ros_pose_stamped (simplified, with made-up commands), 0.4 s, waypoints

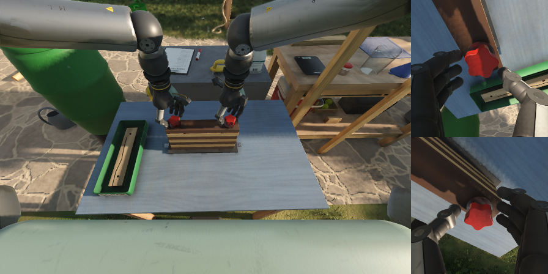R 530 -87 201, 1 0 -100, 69 -72 1, 53, tips 0 -37 145, 23 33 147, 0 33 147, -23 33 147. L 523 138 201, 1 -1 -100, -89 45 -1, 52, tips 0 36 145, 23 -32 147, 0 -34 147, -23 -32 147. Base. Head 0 56. Camera 127 3 656, 56 0 -83, 0 -100 0
right_pose: {position: {x: 0.5304, y: -0.0867, z: 0.2012}, orientation: {x: 0.929, y: 0.371, z: 0.003, w: 0.003}}
right_gripper: {position: 0.0526}
right_thumb: {thumb_x: 0.0000, thumb_y: -0.0371, thumb_z: 0.1451}
right_index: {index_x: 0.0230, index_y: 0.0327, index_z: 0.1467}
right_middle: {middle_x: 0.0000, middle_y: 0.0332, middle_z: 0.1468}
right_ring: {ring_x: -0.0230, ring_y: 0.0327, ring_z: 0.1466}
left_pose: {position: {x: 0.5228, y: 0.1383, z: 0.2011}, orientation: {x: -0.524, y: 0.852, z: -0.005, w: 0.000}}
left_gripper: {position: 0.0523}
left_thumb: {thumb_x: 0.0000, thumb_y: 0.0363, thumb_z: 0.1451}
left_index: {index_x: 0.0230, index_y: -0.0321, index_z: 0.1466}
left_middle: {middle_x: 0.0000, middle_y: -0.0337, middle_z: 0.1467}
left_ring: {ring_x: -0.0230, ring_y: -0.0318, ring_z: 0.1466}
base: {forward: 0.0000, left: 0.0000, turn_left: 0.000}
head: {pan: 0.000, tilt: 0.976}

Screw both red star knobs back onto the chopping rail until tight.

right_pose: {position: {x: 0.5216, y: -0.0971, z: 0.2010}, orientation: {x: 0.929, y: 0.369, z: 0.003, w: 0.002}}
right_gripper: {position: 0.0519}
right_thumb: {thumb_x: 0.0000, thumb_y: -0.0362, thumb_z: 0.1451}
right_index: {index_x: 0.0230, index_y: 0.0332, index_z: 0.1468}
right_middle: {middle_x: 0.0000, middle_y: 0.0336, middle_z: 0.1469}
right_ring: {ring_x: -0.0230, ring_y: 0.0331, ring_z: 0.1467}
left_pose: {position: {x: 0.5166, y: 0.1249, z: 0.2012}, orientation: {x: -0.524, y: 0.852, z: -0.003, w: 0.000}}
left_gripper: {position: 0.0519}
left_thumb: {thumb_x: 0.0000, thumb_y: 0.0361, thumb_z: 0.1446}
left_index: {index_x: 0.0230, index_y: -0.0335, index_z: 0.1466}
left_middle: {middle_x: 0.0000, middle_y: -0.0344, middle_z: 0.1468}
left_ring: {ring_x: -0.0230, ring_y: -0.0342, ring_z: 0.1467}
base: {forward: -0.0002, left: 0.0002, turn_left: 0.000}
